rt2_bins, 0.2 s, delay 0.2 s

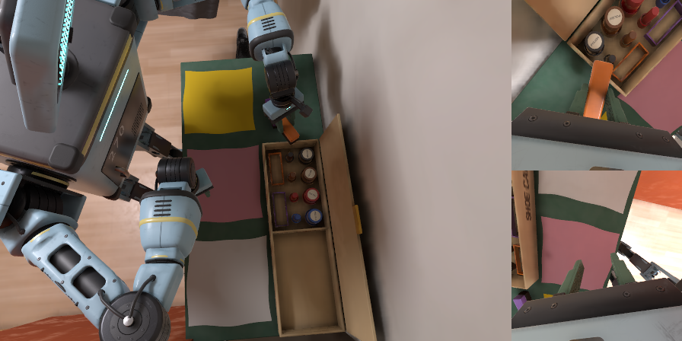R 293 -115 157, 6 -7 -100, -74 -67 0, 50. L 490 175 124, 20 -17 -96, -68 -74 -1, 31. Base. Camera 491 -236 1039, -6 26 -96, 97 23 0

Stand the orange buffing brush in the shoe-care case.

0 128 128 128 128 128 128 139 128 107 128 128 128 101 208 128 128 128
